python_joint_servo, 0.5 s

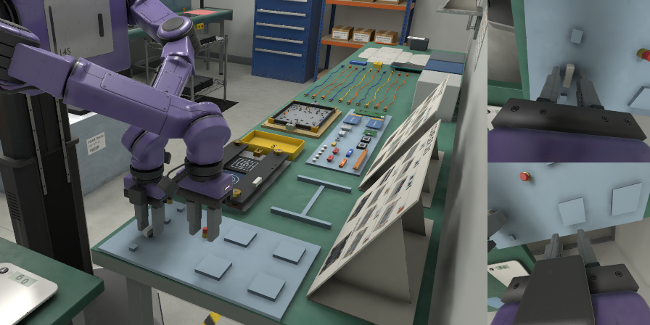R joints 92 27 64 65 -55 -80 -32, 613 -195 108, 0 0 -100, 100 0 0, 31. L joints 82 -20 60 54 -59 -74 6, 445 -156 33, 0 0 -100, 100 4 0, 31. Torso joints 826. Base. Camera 1000 -790 597, -41 80 -44, 88 48 4
right.servo_j([1.600, 0.468, 1.117, 1.137, -0.951, -1.398, -0.552])
right.gripper.move(0.031)
left.servo_j([1.423, -0.344, 1.043, 0.937, -1.031, -1.299, 0.111])
left.gripper.move(0.031)
torso.move(0.826)
base.move(0.000, 0.000, 0.000)

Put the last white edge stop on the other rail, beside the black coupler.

left.servo_j([1.429, -0.341, 1.043, 0.946, -1.029, -1.300, 0.115])
left.gripper.move(0.000)
